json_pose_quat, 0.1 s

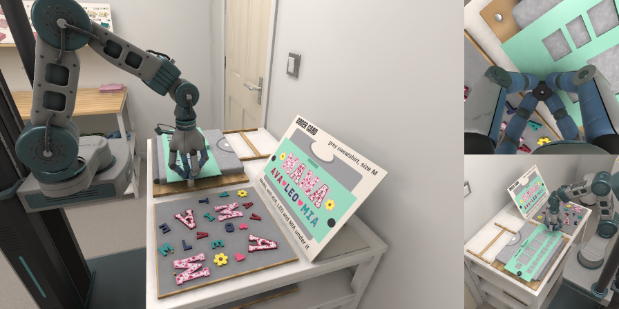R 370 -103 67, 0 0 -100, 97 23 0, 20, tips 0 -19 157, 20 0 156, 0 20 157, -19 0 157. Base. Camera 307 -775 507, 26 83 -49, 96 -28 2
{"arm": {"position": [0.370, -0.103, 0.067], "rotation": [0.001, -0.622, -0.783, 0.000], "gripper": 0.020, "thumb": [0.000, -0.019, 0.157], "index": [0.020, 0.000, 0.156], "middle": [0.000, 0.020, 0.157], "ring": [-0.019, 0.000, 0.157]}, "base": [0.000, 0.000, 0.000]}

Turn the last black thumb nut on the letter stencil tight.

{"arm": {"position": [0.373, -0.103, 0.069], "rotation": [0.002, -0.806, -0.592, 0.000], "gripper": 0.005, "thumb": [0.000, -0.009, 0.152], "index": [0.005, 0.000, 0.149], "middle": [0.000, 0.006, 0.150], "ring": [-0.004, 0.000, 0.149]}}
